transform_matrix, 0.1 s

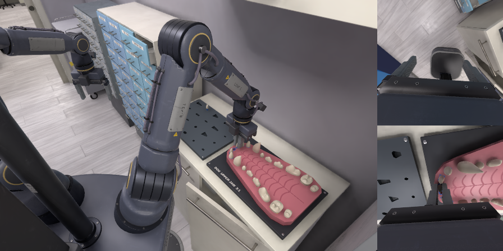R 341 -455 832, 0 0 -100, -76 -64 0, 9. L 456 134 955, 0 0 -100, 0 -100 0, 110. Base. Camera -257 -352 1454, 74 11 -66, 11 -99 -4
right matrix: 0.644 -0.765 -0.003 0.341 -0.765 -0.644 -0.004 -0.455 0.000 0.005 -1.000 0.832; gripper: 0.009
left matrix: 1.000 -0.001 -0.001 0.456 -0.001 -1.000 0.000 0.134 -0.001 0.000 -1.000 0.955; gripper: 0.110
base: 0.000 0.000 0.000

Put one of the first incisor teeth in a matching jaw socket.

right matrix: 0.644 -0.765 -0.004 0.342 -0.765 -0.644 -0.003 -0.454 0.000 0.005 -1.000 0.827; gripper: 0.000
left matrix: 1.000 -0.001 0.000 0.456 -0.001 -1.000 0.000 0.134 0.000 0.000 -1.000 0.955
